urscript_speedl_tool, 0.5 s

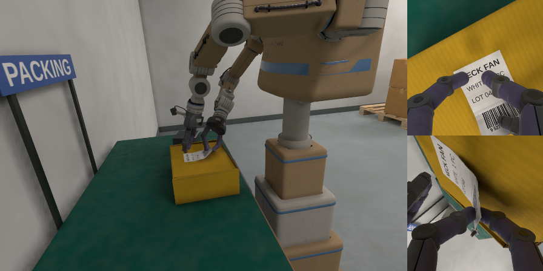R -10 354 800, -36 52 -78, 72 68 12, 0, tips 0 -6 145, 0 6 146. L -87 335 775, -27 96 6, 26 1 97, 14, tips 0 16 146, 0 -15 146. Base. Camera 475, -3 35 94, 100 8 0

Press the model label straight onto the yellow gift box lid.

speedl(in_tool([0.003, 0.000, -0.004, -0.02, -0.04, -0.02]), a=5) # right
rq_move(255) # right
set_thumb([0.000, 0.000, 0.000]) # right
set_index([0.000, 0.000, 0.000]) # right
speedl(in_tool([-0.019, 0.008, 0.060, 0.00, 0.00, 0.00]), a=5) # left
rq_move(226) # left
set_thumb([0.000, 0.000, 0.000]) # left
set_index([0.000, 0.000, 0.000]) # left
set_base([0.000, 0.000, 0.000])
